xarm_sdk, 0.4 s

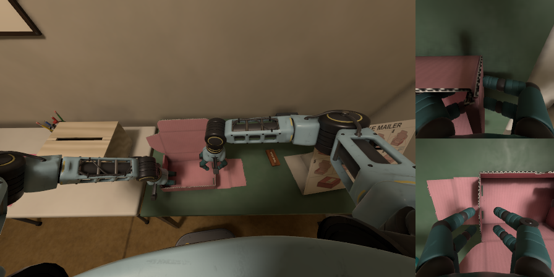R 404 -69 105, 0 3 -100, 8 100 3, 30, tips 18 -24 131, 19 23 131, -19 23 131, -19 -23 131. L 398 156 9, 17 -3 -98, 11 99 -1, 3, tips 19 2 105, 19 -17 107, -19 -16 106, -19 3 104. Base. Head -8 55. Camera 124 -10 703, 57 -8 -82, -14 -99 0
right.set_servo_cartesian([404.4, -69.5, 105.4, 178.5, 0.0, 175.4])
right.set_gripper_position(229)
right.move_thumb(18.2, -23.5, 131.2)
right.move_index(18.6, 22.7, 131.0)
right.move_middle(-18.6, 23.0, 131.0)
right.move_ring(-18.6, -23.0, 131.0)
left.set_servo_cartesian([397.8, 155.9, 9.4, -179.5, 10.1, 173.6])
left.set_gripper_position(25)
left.move_thumb(18.5, 2.3, 105.1)
left.move_index(18.6, -17.1, 107.2)
left.move_middle(-18.6, -15.9, 106.2)
left.move_ring(-18.6, 3.1, 104.3)
base.move(0.0, 0.0, 0.0)
head.move(-7.9, 55.0)

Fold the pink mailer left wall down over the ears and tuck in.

right.set_servo_cartesian([416.0, -20.8, 137.3, 169.3, -0.2, 176.0])
right.set_gripper_position(225)
right.move_thumb(18.1, -23.9, 130.3)
right.move_index(18.6, 22.0, 130.2)
right.move_middle(-18.6, 23.2, 130.9)
right.move_ring(-18.6, -23.1, 130.9)
left.set_servo_cartesian([398.1, 156.7, 8.0, -179.6, 10.1, 173.6])
left.set_gripper_position(0)
left.move_thumb(18.5, -3.3, 100.8)
left.move_index(18.6, -5.1, 100.1)
left.move_middle(-18.6, -2.9, 96.2)
left.move_ring(-18.6, -8.9, 92.5)
head.move(-7.8, 55.0)
